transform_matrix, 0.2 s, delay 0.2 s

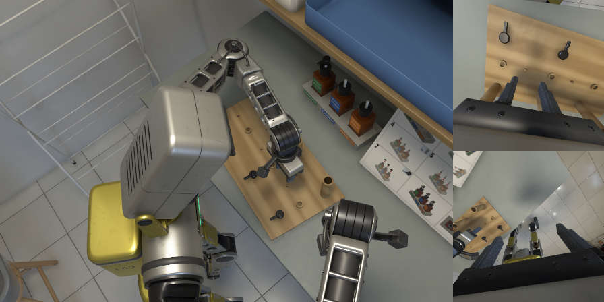R 379 -138 1209, 0 0 -100, 0 -100 0, 110. L 332 178 949, 0 1 -100, -40 92 1, 44. Base. Camera 242 -325 2049, -6 48 -88, 98 -12 -13
right matrix: 1.000 -0.001 0.000 0.379 -0.001 -1.000 0.000 -0.138 0.000 0.000 -1.000 1.209; gripper: 0.110
left matrix: -0.917 -0.399 -0.001 0.332 -0.399 0.917 0.010 0.178 -0.004 0.010 -1.000 0.949; gripper: 0.044
base: 0.000 0.000 0.000

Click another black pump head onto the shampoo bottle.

right matrix: 1.000 -0.001 0.000 0.379 -0.001 -1.000 0.001 -0.138 0.000 -0.001 -1.000 1.209
left matrix: -0.927 -0.375 0.002 0.299 -0.375 0.927 0.006 0.091 -0.004 0.005 -1.000 0.906
